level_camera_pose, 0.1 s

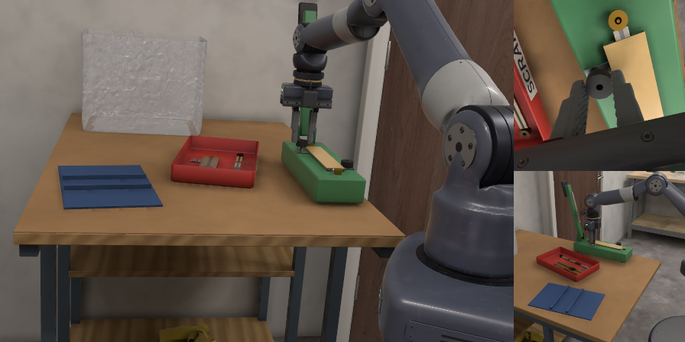R 130 308 1455, 0 100 0, 99 0 12, 25. Base. Camera 402, 2 26 96, 100 -8 0
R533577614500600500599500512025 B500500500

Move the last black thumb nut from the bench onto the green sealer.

R532579614500600500599500512000
